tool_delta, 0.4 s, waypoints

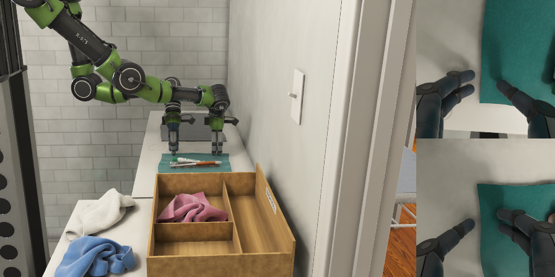R 38 577 1558, 0 100 0, 7 0 -100, 31, tips 0 -24 145, 12 24 146, -12 24 146. L -127 577 1554, 0 100 0, 7 0 -100, 30, tips 0 24 145, 12 -23 146, -12 -23 146. Base. Camera 602, 0 32 95, 100 -1 0

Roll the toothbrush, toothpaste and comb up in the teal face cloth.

R500500502500500500498t500500500i500498500m500498500 L500500502500500500501t500501500i500501500m500500501 B500500500
